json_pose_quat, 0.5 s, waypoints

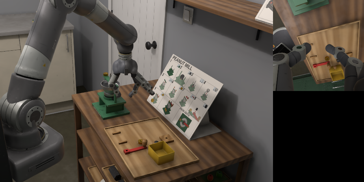R 595 55 182, 2 0 -100, 76 -65 2, 34, tips 0 -30 175, 30 125 157, 0 28 178, -30 125 157. Camera -350 -863 855, 67 60 -45, 68 -73 4
{"arm": {"position": [0.595, 0.055, 0.182], "rotation": [0.005, 0.908, 0.419, 0.007], "gripper": 0.034, "thumb": [0.000, -0.030, 0.175], "index": [0.030, 0.125, 0.157], "middle": [0.000, 0.028, 0.178], "ring": [-0.030, 0.125, 0.157]}}

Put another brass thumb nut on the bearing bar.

{"arm": {"position": [0.538, -0.098, 0.089], "rotation": [0.007, 0.902, 0.432, 0.004], "thumb": [0.000, -0.029, 0.175], "index": [0.030, 0.124, 0.158], "middle": [0.000, 0.027, 0.178], "ring": [-0.030, 0.124, 0.157]}}
